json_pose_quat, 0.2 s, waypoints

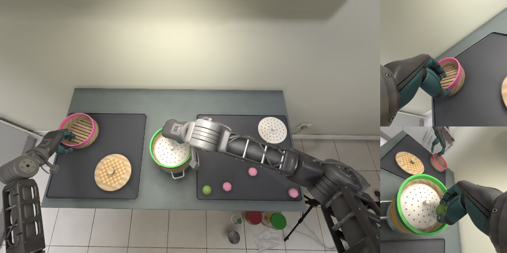R 423 49 182, 19 -7 -98, 36 93 0, 28, tips 15 24 124, 24 67 125, 6 68 125, -10 44 55. L 423 500 86, 15 0 -99, -99 1 -15, 34, tips 15 -22 124, 21 -71 125, 4 -72 125, -13 -72 122. Base. Head 0 69. Camera 216 0 817, 36 0 -93, 0 -100 0
{"right": {"position": [0.423, 0.049, 0.182], "rotation": [0.103, 0.181, 0.978, -0.019], "gripper": 0.028, "thumb": [0.015, 0.024, 0.124], "index": [0.024, 0.067, 0.125], "middle": [0.006, 0.068, 0.125], "ring": [-0.010, 0.044, 0.055]}, "left": {"position": [0.423, 0.500, 0.086], "rotation": [0.053, -0.703, 0.707, -0.054], "gripper": 0.034, "thumb": [0.015, -0.022, 0.124], "index": [0.021, -0.071, 0.125], "middle": [0.004, -0.072, 0.125], "ring": [-0.013, -0.072, 0.122]}, "base": [0.000, 0.000, 0.000], "head": [0.000, 1.200]}

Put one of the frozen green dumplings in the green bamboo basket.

{"right": {"position": [0.423, 0.048, 0.158], "rotation": [0.103, 0.181, 0.978, -0.016], "gripper": 0.013, "thumb": [0.016, 0.035, 0.122], "index": [0.023, 0.060, 0.124], "middle": [0.006, 0.062, 0.123]}, "left": {"position": [0.423, 0.499, 0.086], "rotation": [0.053, -0.703, 0.707, -0.055], "index": [0.021, -0.072, 0.125], "ring": [-0.012, -0.072, 0.122]}}
